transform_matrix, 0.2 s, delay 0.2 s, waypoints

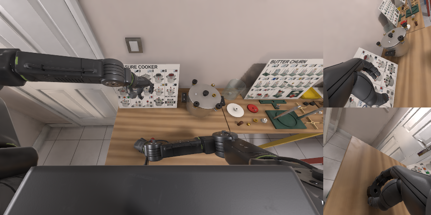R 246 118 16, 0 0 -100, 50 87 0, 26, tips 12 20 104, 20 59 105, 5 59 105, -8 34 50, -17 33 46. L 449 75 273, 0 0 -100, -71 71 0, 42, tips 13 -12 104, 20 -67 105, 5 -67 105, -8 -34 55, -18 -33 50. Base. Head 0 58. Camera 122 1 679, 53 0 -85, 0 -100 0
right matrix: -0.865 0.501 0.001 0.246 0.501 0.865 0.001 0.118 0.000 0.001 -1.000 0.016; gripper: 0.026; thumb: 0.012 0.020 0.104; index: 0.020 0.059 0.105; middle: 0.005 0.059 0.105; ring: -0.008 0.034 0.050; little: -0.017 0.033 0.046
left matrix: -0.707 -0.707 -0.002 0.449 -0.707 0.707 -0.001 0.075 0.002 0.001 -1.000 0.273; gripper: 0.042; thumb: 0.013 -0.012 0.104; index: 0.020 -0.067 0.105; middle: 0.005 -0.067 0.105; ring: -0.008 -0.034 0.055; little: -0.018 -0.033 0.050
base: 0.000 0.000 0.000
head: -0.001 1.012

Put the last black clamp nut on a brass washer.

right matrix: -0.865 0.501 0.001 0.255 0.501 0.865 0.001 0.106 0.000 0.001 -1.000 0.054; gripper: 0.011; thumb: 0.014 0.030 0.102; index: 0.019 0.053 0.104; middle: 0.005 0.055 0.104; ring: -0.008 0.034 0.048; little: -0.018 0.034 0.044
left matrix: -0.707 -0.707 -0.002 0.449 -0.707 0.707 0.001 0.075 0.001 0.002 -1.000 0.273; gripper: 0.043; thumb: 0.013 -0.013 0.104; index: 0.021 -0.067 0.105; middle: 0.005 -0.068 0.105; ring: -0.008 -0.034 0.054
head: 0.003 1.010
